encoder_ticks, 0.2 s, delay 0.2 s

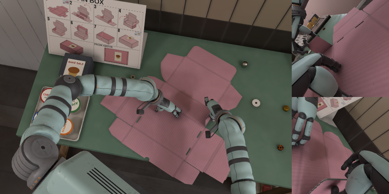R joints 51 29 -51 66 80 -43 -9, 585 -65 58, 11 13 -98, 62 76 17, 25, tips 12 13 91, 14 64 92, 5 38 64. L joints 56 38 -74 76 96 -40 -21, 494 74 14, 1 -1 -100, -35 93 -2, 75, tips 12 5 105, 18 -85 106, 4 -80 105. Torso joints 297. Base. Camera 69 -108 1347, 30 21 -93, 57 -82 0
2632,2376,1466,2799,2958,1561,1948,25,12,13,91,14,64,92,5,38,64,2688,2481,1206,2916,3145,1598,1812,75,12,5,105,18,-85,106,4,-80,105,297,0,0,2048

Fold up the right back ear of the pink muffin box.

2648,2285,1450,2699,2924,1603,1926,22,15,16,89,13,63,91,5,37,63,2672,2470,1211,2894,3160,1604,1775,78,13,5,104,18,-85,106,4,-85,105,297,0,0,2048
